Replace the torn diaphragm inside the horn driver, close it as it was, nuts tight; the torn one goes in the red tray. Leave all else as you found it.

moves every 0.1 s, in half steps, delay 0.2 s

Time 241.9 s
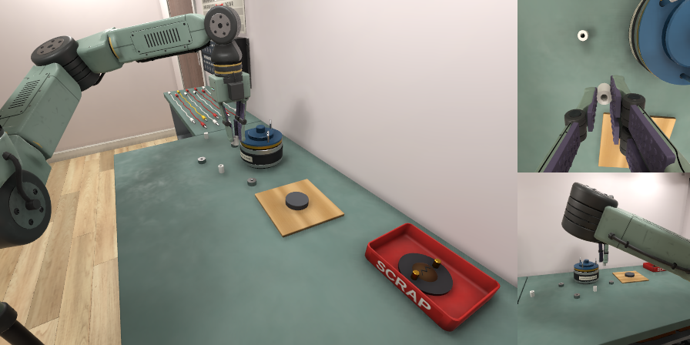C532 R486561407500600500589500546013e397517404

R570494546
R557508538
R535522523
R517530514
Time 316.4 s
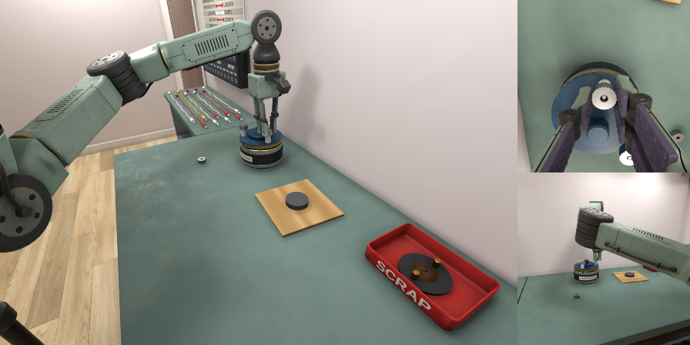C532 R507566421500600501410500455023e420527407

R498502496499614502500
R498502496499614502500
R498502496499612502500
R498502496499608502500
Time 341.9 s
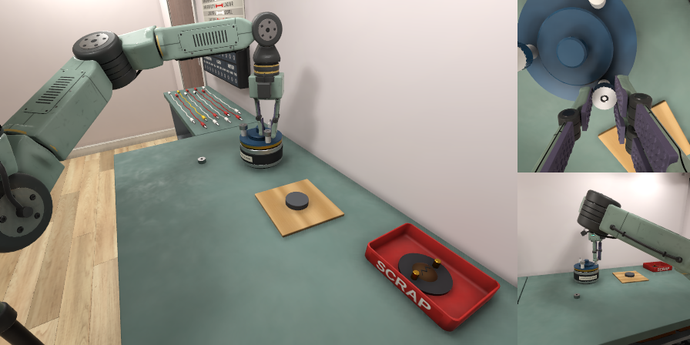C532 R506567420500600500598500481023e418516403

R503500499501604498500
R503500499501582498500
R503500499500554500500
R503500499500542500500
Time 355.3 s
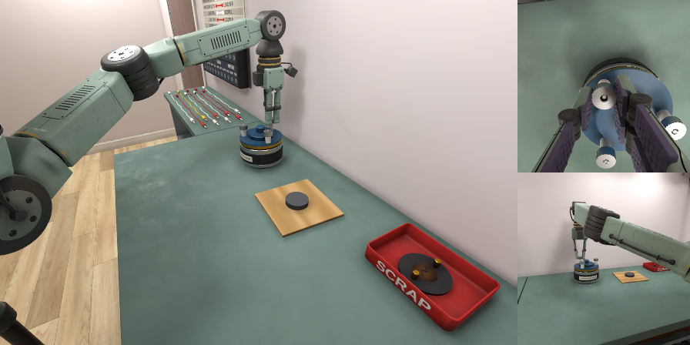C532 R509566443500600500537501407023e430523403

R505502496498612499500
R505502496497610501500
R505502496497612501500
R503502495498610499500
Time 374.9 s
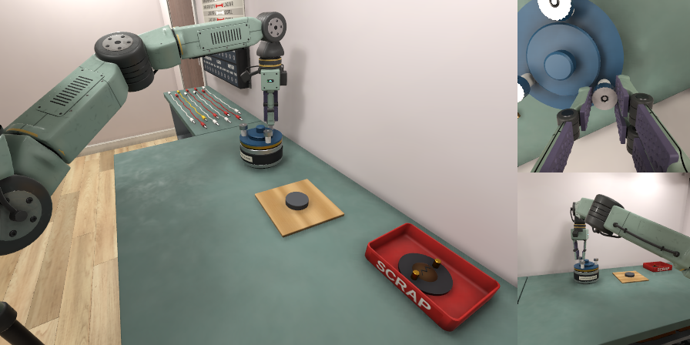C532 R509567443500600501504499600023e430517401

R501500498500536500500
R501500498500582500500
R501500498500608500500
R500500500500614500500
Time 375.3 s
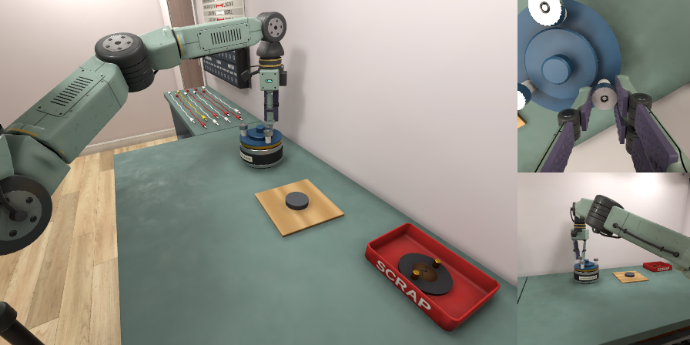C532 R509567443500600501513499599023e430517401

R502500501499614502500
R503500499499614502500
R503500499498616499500
R503500499498616499500
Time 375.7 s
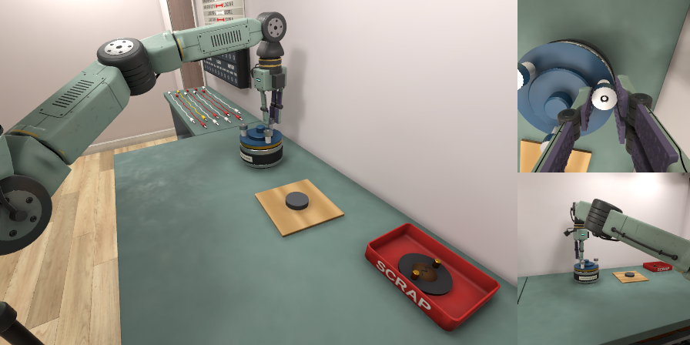C532 R509567443499600500586501551023e430520402

R503498499498614499500
R503498499500616500500
R504498498501614498500
R506498499499616497500
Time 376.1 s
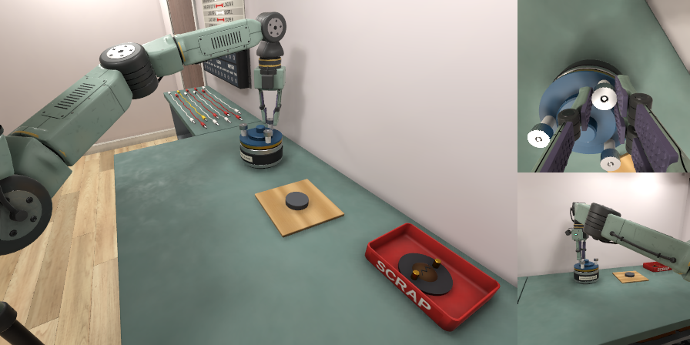C532 R509567443499600500595501470023e430522402

R506498499498616499500
R504498498498614499500
R505498496500616500500
R505498496500616500500
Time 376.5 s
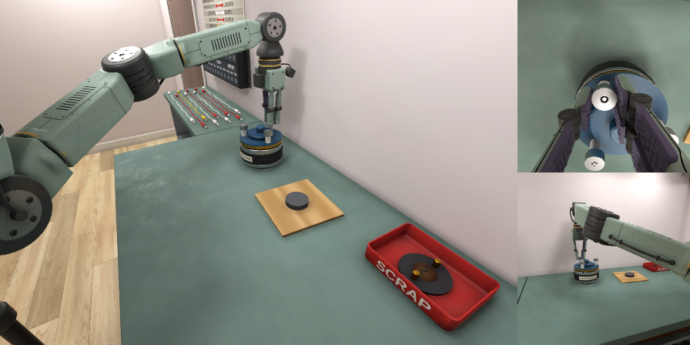C532 R509567443499600500542501409023e430524403

R503498495498614499500
R503498495498614499500
R503498495497614501500
R503498495497616501500
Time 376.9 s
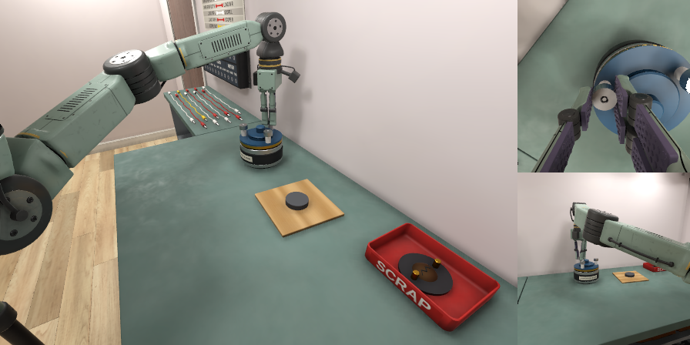C532 R509567443500600501460501408023e430525404

R502498497498614499500
R502498497498616499500
R502498497500614500500
R502498497500612500500
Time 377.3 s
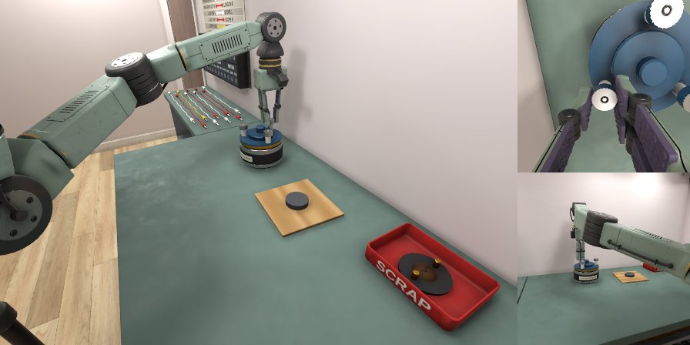C532 R509567443500600501409500458023e431527404

R502498497499616502500
R502498497499610502500
R501498498500580500500
hold
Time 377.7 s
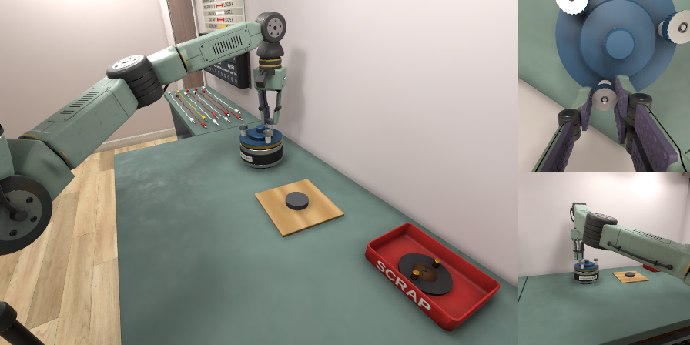C532 R509567443499600500413499549023e431528404

R501498498
hold
R501498498500500500510
R501502498500500500507
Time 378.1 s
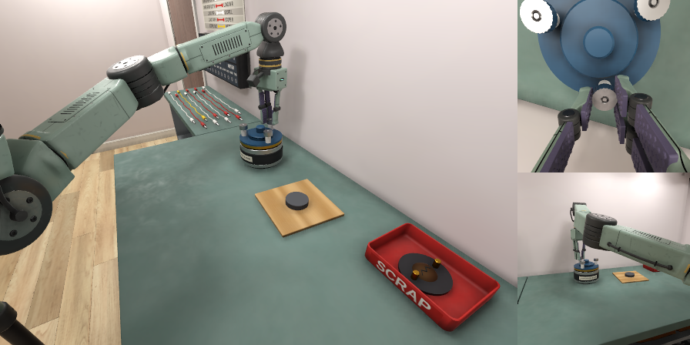C532 R509567443500600501427499568023e431528404

R501508498500498500500
R500508500500464500500
R499504502498420499500
R499500502498394499500
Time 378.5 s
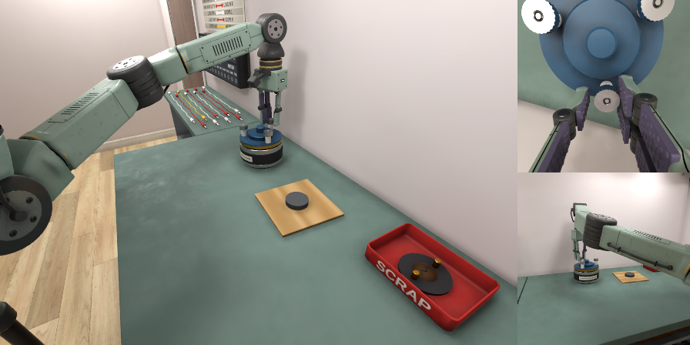C532 R510568443500600501425499566030e431529404

R499500502500390500500
R500500500502390501500
R501500498500388500500
R501498498501388498500
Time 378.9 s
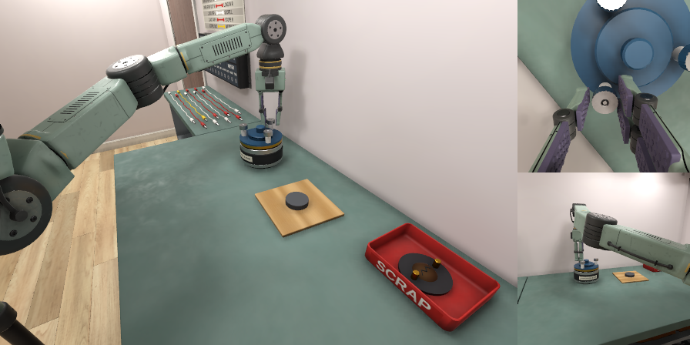C532 R509568443500600500400500497030e431528404

R499500502501388498500
R499500502500388500500
R500500500500388500500
R501500498500390500500
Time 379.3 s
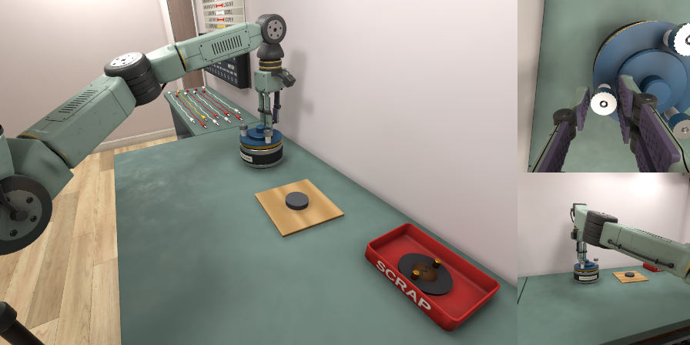C532 R509568443500600500434500425030e430527404

R500500500500388500500
R499500502500388500500
R500500500500388500500
R500500500501388498500
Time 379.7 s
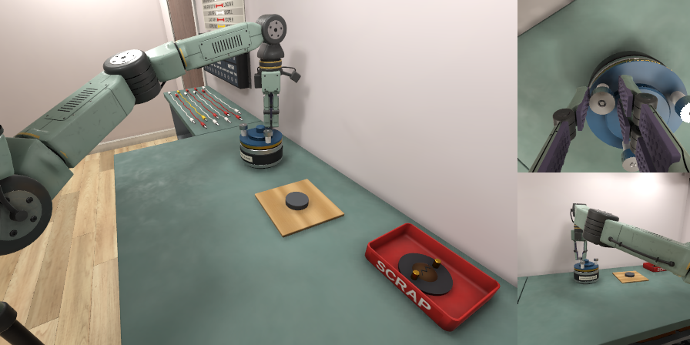C532 R510568443500600500509500400030e430525404

R500498500501390498500
R500500500500390500500
R500500500500390500500
R500500500500390500500
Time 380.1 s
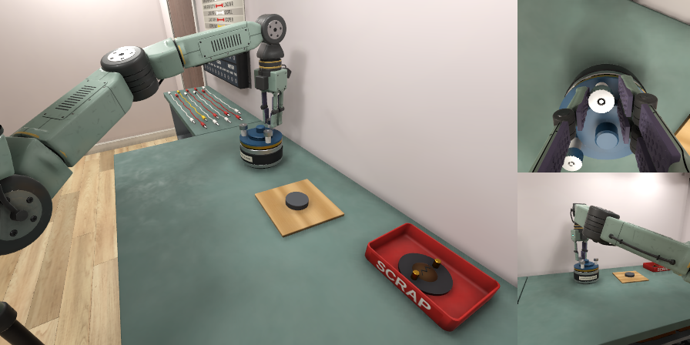C532 R510568443500600500579500439030e430524403

R498500499500390500500
R500500500500388500500
R500500500500390500500
R500500500501388498500
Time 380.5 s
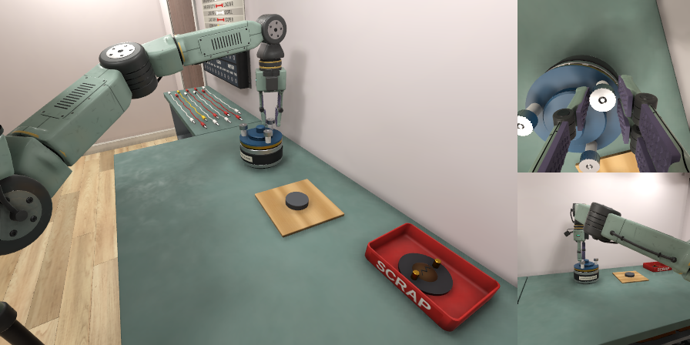C532 R509568443500600500599500515030e430522402

R500498500501390498500
R500500500500388500500
R502500501500392500500
R500500500500426500500
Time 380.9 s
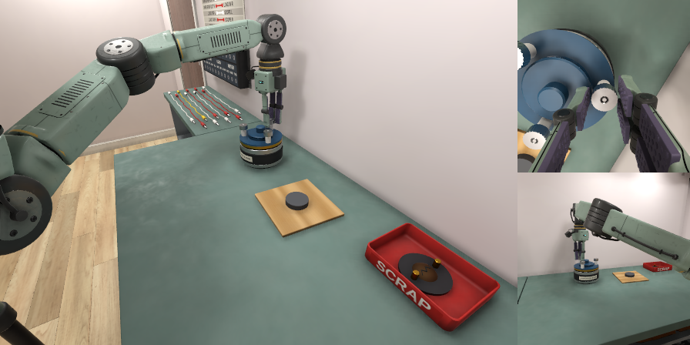C532 R509568443500600501556500583030e430519402

hold
R500500500500494500500
R500500500500500500482
hold
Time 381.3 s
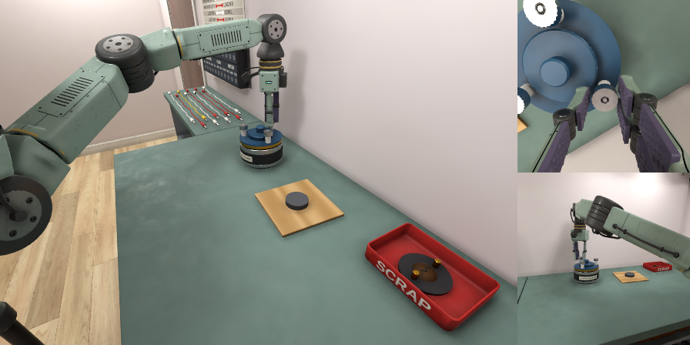C532 R509568443500600501516500599030e430518401

hold
hold
hold
hold
hold
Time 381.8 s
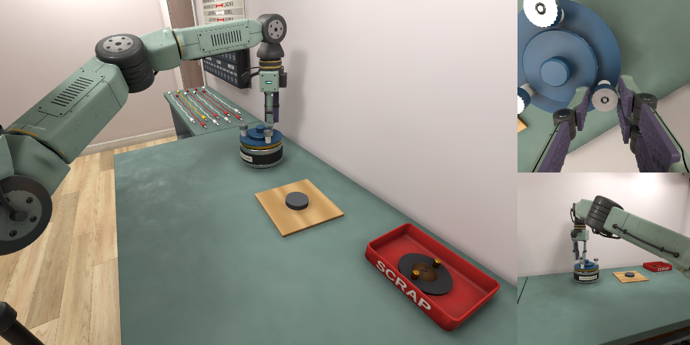C532 R509568443500600501516499599030e430518401

hold
hold
R501500498
hold
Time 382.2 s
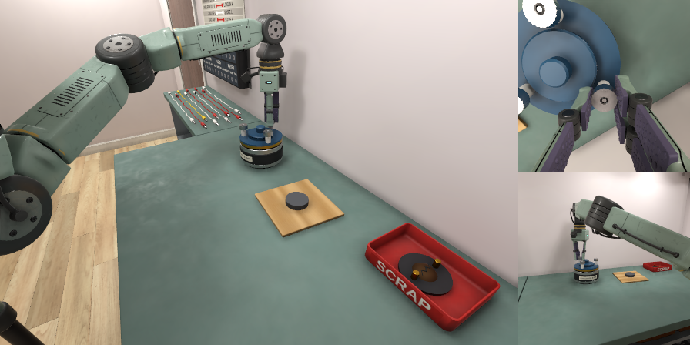C532 R509568443500600501516499599023e430518401

hold
R501500498500544500500
R501500498500590500500
R501500498500610500500
R501500498500612500500
R503500499500612500500
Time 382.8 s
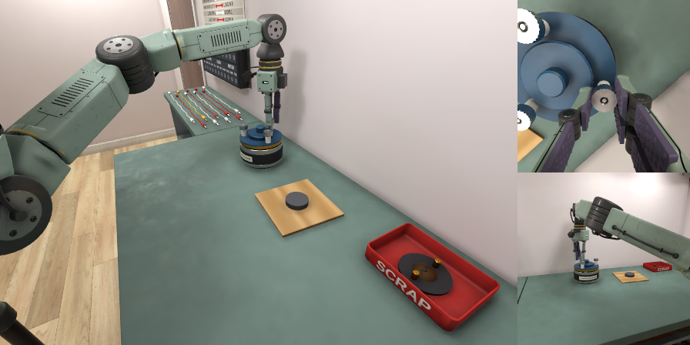C532 R509568443500600501546500589022e430519401

R503500499497612501500
R503500499498614499500
R503500499500612500500
R503500499500614500500
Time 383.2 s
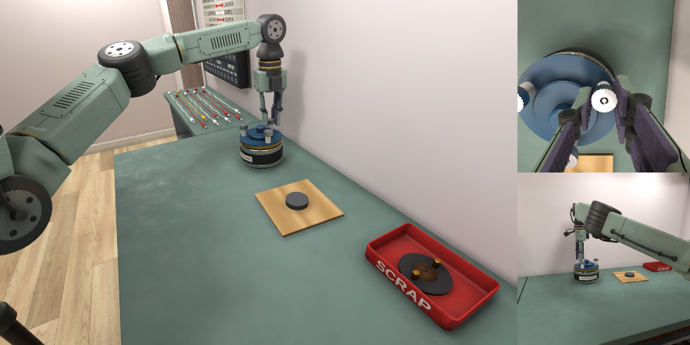C532 R509568443499600500596500528022e430521402

R504500498500612500500
R504500498500612500500
R504500498500612500500
R504500498498612499500
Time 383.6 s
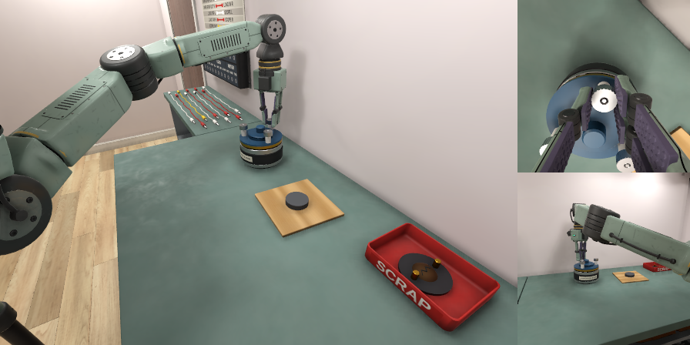C532 R509568443499600500586501450022e430523403

R504500498498612499500
R504500498500614500500
R505500496500610500500
R505500496500594500500
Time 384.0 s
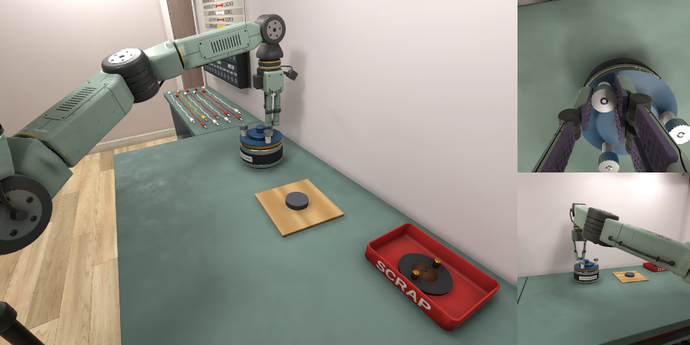C532 R509568443500600500533500406022e430525404

R505500496500580500500
R502498497500570500500
R502498497500564500500
R501498498498548499500
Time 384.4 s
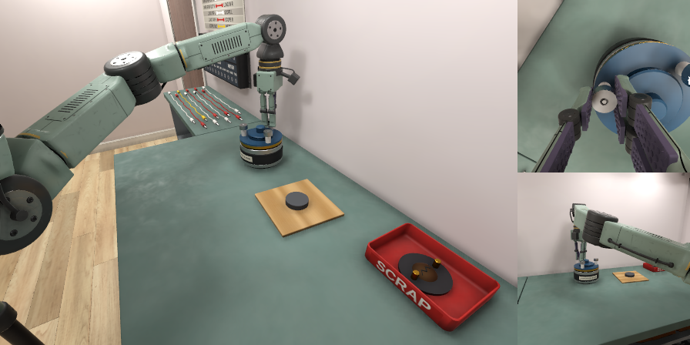C532 R509568443500600500462500407022e430526404

R501498498498534499500
R501498498500524500500
R501498498500524500500
R500500500500496500500
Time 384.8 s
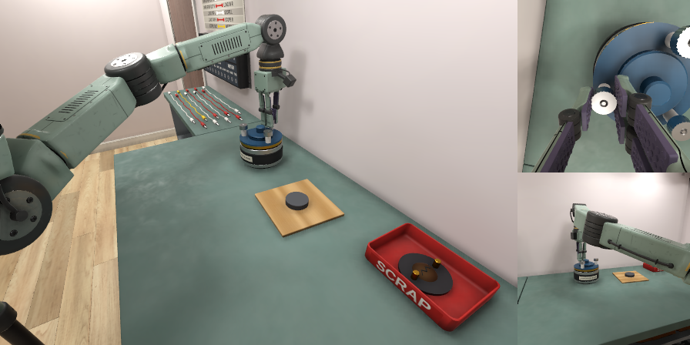C532 R509568443500600500428500431022e430527404

hold
hold
hold
hold
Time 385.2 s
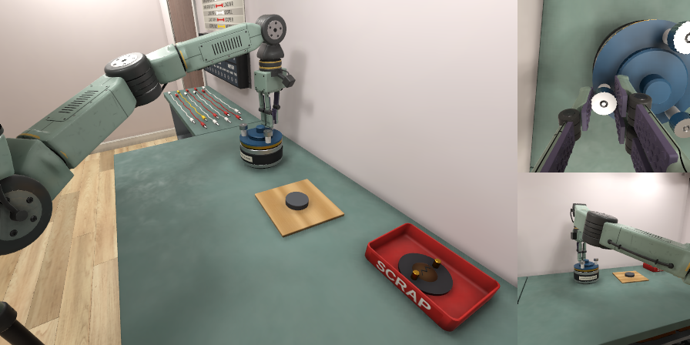C532 R510568443500600500426500433022e430527404

R500500500500530500500
R500500500500562500500
R500500500500578500500
R500500500500578500500
R500500500500578500500
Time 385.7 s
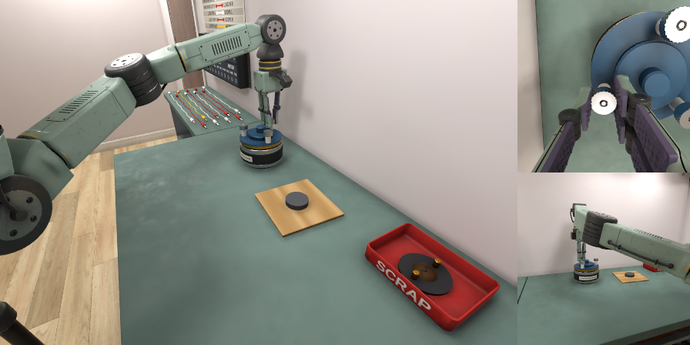C532 R509568443500600500414500450022e430527404

R501500498500574500500
R501500498500548500500
hold
hold
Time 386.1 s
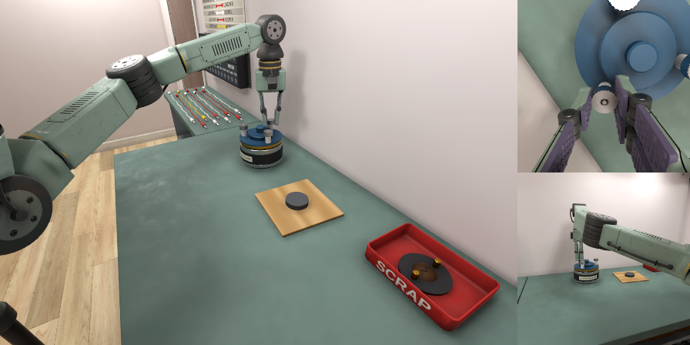C532 R509568443500600500400500497023e430528405

hold
R500500500500500500512
hold
hold
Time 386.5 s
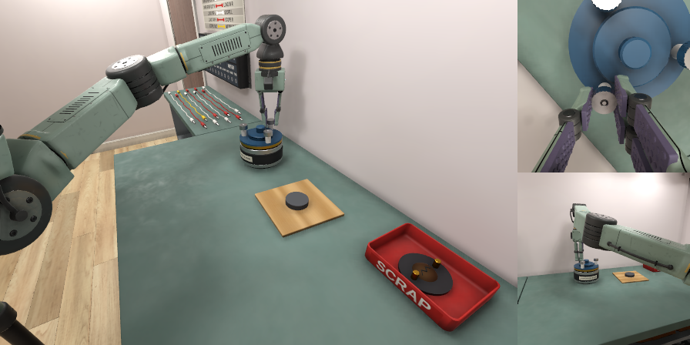C532 R509568443500600500401500510022e430528405

hold
hold
hold
R500486500
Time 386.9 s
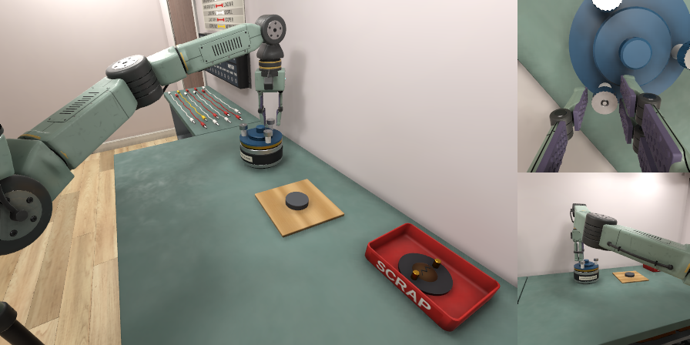C532 R509568443500600500401500510034e430528405

R500464500
R493452496500484500500
R481454490500452500500
R468470486500424500500
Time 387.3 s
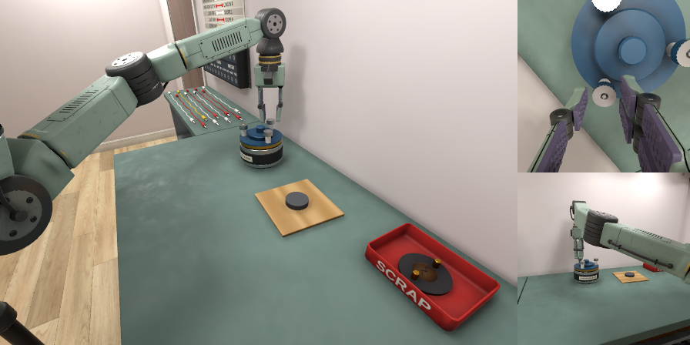C532 R509563443500600500400500509034e431527404

R463486487500410500500
R461498486498404499500
R462500485498400499500
R464500486500398500500
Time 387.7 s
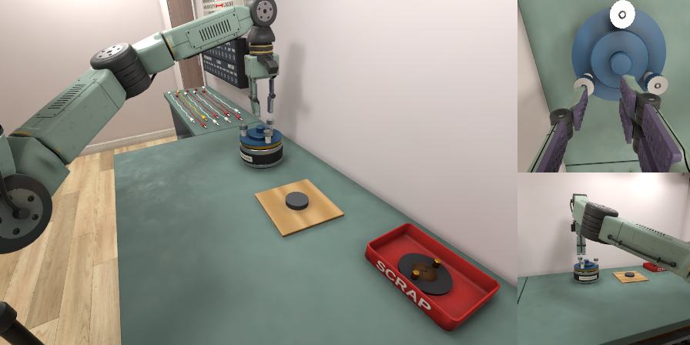C532 R504558440500600500407500463034e425522404

R464500486499400502500
R464502486497402501500
R462504485498402499500
R464514486500408500500
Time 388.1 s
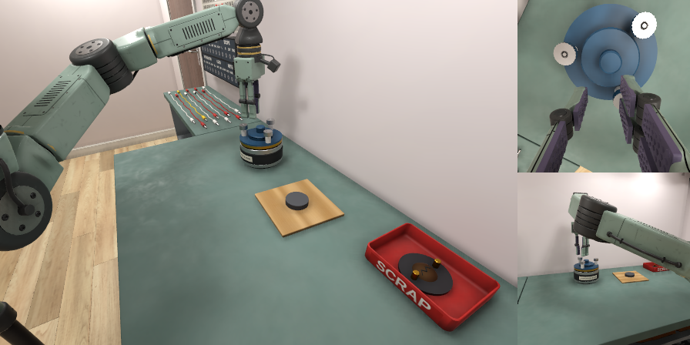C532 R495558437500600500464500407034e414520405

R474530488500428500500
R486540493499452502500
R494542498497478501500
R500532500
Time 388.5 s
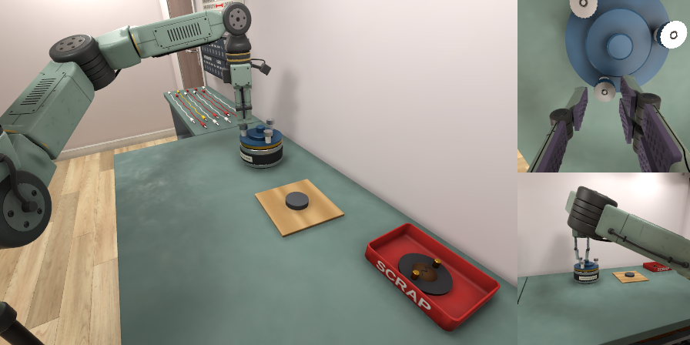C532 R488563434500600501523501403034e405517405

R500516500500500500500
hold
hold
hold
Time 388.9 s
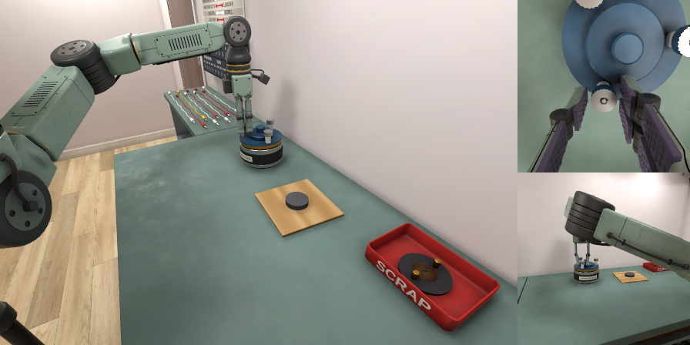C532 R488568434500600500528500404034e403520406

R500498500500500500478
hold
R500500500
hold
hold
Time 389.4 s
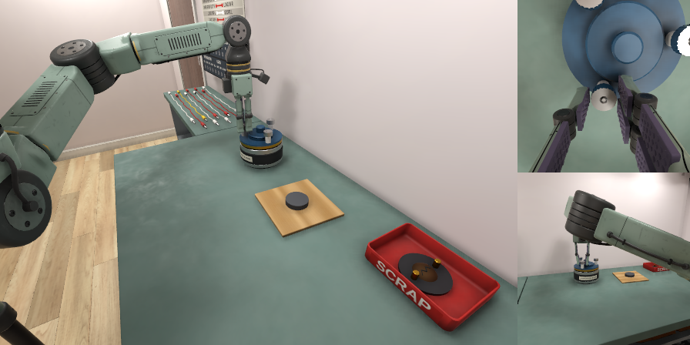C532 R488568434500600500528500404030e403520406

hold
R500502500500514500500
R500502500500540500500
R500500500500560500500
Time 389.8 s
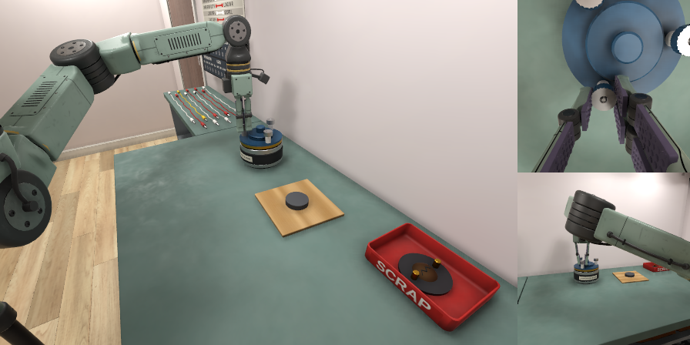C532 R488568434500600500528500404023e403520406

R500500500500566500500
R500500500500556500500
R498500499500540500500
R498500499500528500500
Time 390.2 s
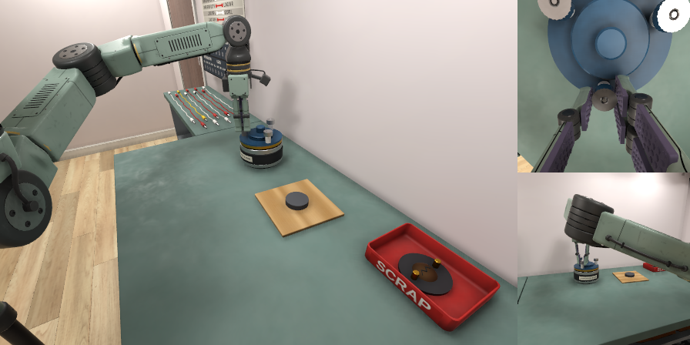C532 R488568434500600500492500400023e403522406

R498500499499522502500
R498500499499522502500
R497500501499522502500
R497500501500532500500
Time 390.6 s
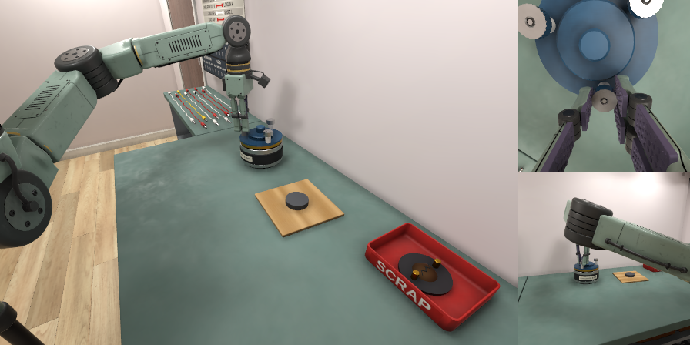C532 R488568434500600500469500405023e403523407

R497500501500548500500
R497500501500562500500
R497500501500566500500
R501500498500474500500
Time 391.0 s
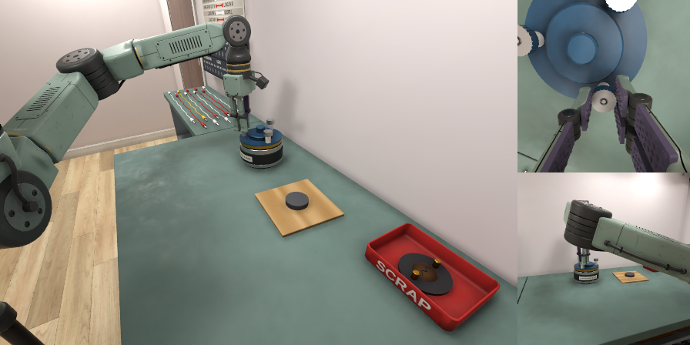C532 R488568434501600500447500415023e403524407

hold
hold
hold
hold
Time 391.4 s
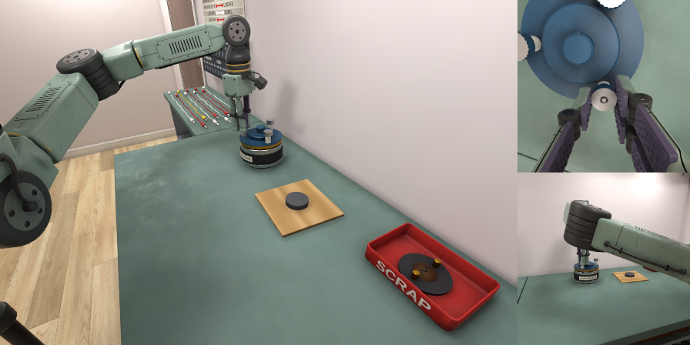C532 R488568434500600500446501416023e403524407

R501500498500530500500
R501500498500562500500
R501500498500578500500
R501500498500580500500
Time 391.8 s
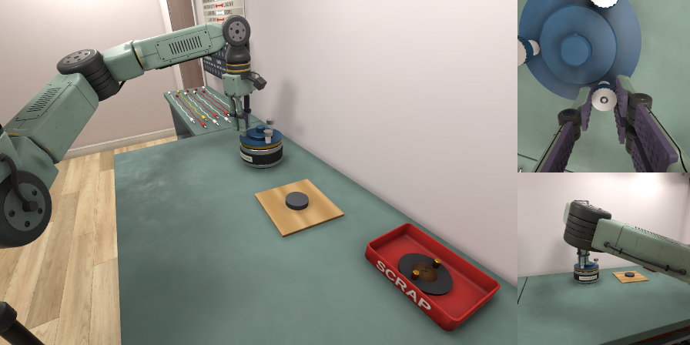C532 R488568434500600500435501424023e403524407

R499500497500578500500
R500500500500574500500
R499500502500548500500
hold
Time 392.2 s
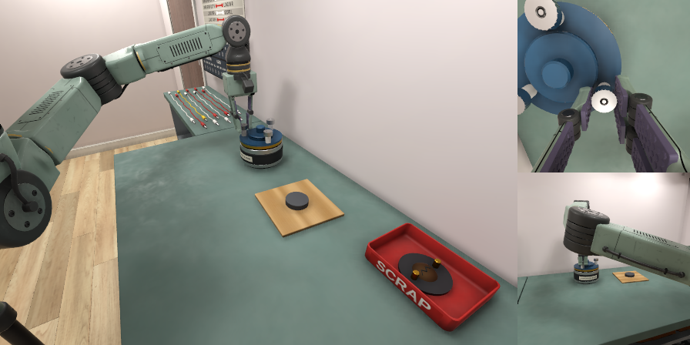C532 R488568434501600500404501470023e403527408

hold
hold
R501500498500500500511
hold
hold
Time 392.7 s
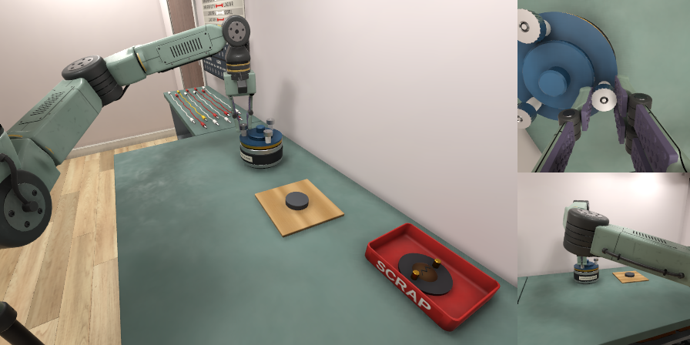C532 R488568434501600500401501484022e404528408

hold
hold
hold
R500488500499500502500
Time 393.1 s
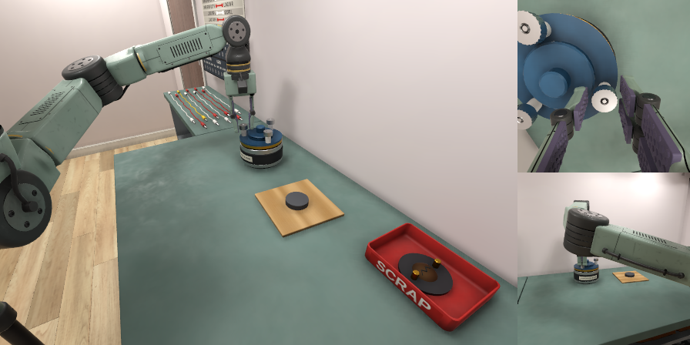C532 R488568434501600500401501485034e404528408

R500468500
R507454493500484500500
R521456483500456500500
R533470476499430502500
